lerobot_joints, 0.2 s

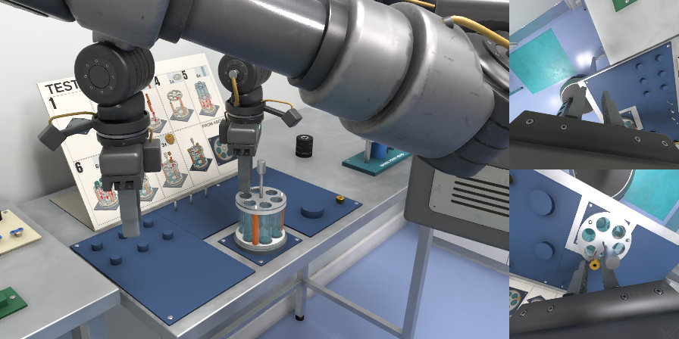R joints 103 -8 -105 91 -73 13 162, 458 52 93, 0 0 -100, -47 88 0, 24. L joints 123 46 -125 121 -70 14 23, 452 331 145, 0 0 -100, 67 -74 0, 29. Torso joints 775. Base. Camera -13 726 492, 51 -76 -42, -83 -56 1
{"right_j1.pos": 103.3, "right_j2.pos": -8.1, "right_j3.pos": -105.2, "right_j4.pos": 91.2, "right_j5.pos": -72.6, "right_j6.pos": 12.9, "right_j7.pos": 161.6, "right_grip.pos": 22, "left_j1.pos": 123.0, "left_j2.pos": 45.8, "left_j3.pos": -125.1, "left_j4.pos": 121.2, "left_j5.pos": -69.8, "left_j6.pos": 14.0, "left_j7.pos": 22.8, "left_grip.pos": 26, "t1.pos": 775.4, "forward.pos": 0.0, "left.pos": 0.0, "turn_left.pos": 0.0}

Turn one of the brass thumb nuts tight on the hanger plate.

{"right_j1.pos": 103.8, "right_j2.pos": -8.3, "right_j3.pos": -105.9, "right_j4.pos": 91.2, "right_j5.pos": -71.8, "right_j6.pos": 13.5, "right_j7.pos": 155.1, "right_grip.pos": 29, "left_j1.pos": 123.0, "left_j2.pos": 45.8, "left_j3.pos": -125.1, "left_j4.pos": 121.2, "left_j5.pos": -69.8, "left_j6.pos": 14.0, "left_j7.pos": 22.8, "left_grip.pos": 26, "t1.pos": 775.5, "forward.pos": 0.0, "left.pos": 0.0, "turn_left.pos": 0.0}
